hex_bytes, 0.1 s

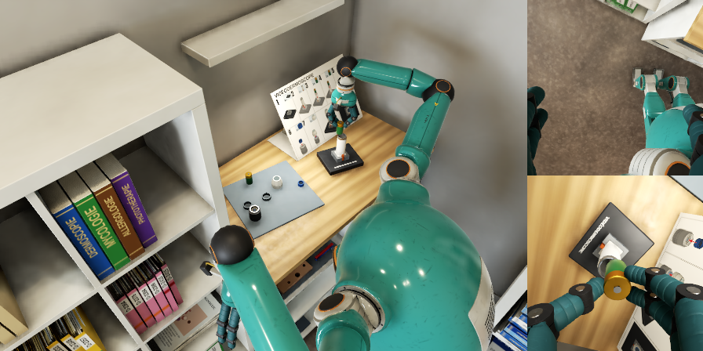R 233 918 1159, -1 100 0, -89 -1 45, 17, tips 0 -17 145, 12 17 146, -12 17 147. L -87 774 369, 0 100 1, 48 -1 88, 126, tips 0 75 145, 12 -74 147, -12 -74 147. Base. Camera 1120, -4 71 70, 100 6 0

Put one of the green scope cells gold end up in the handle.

7E77E0818800800800FB2800800800800800800800800800800800800800800800000800800800800800800800800800800800800
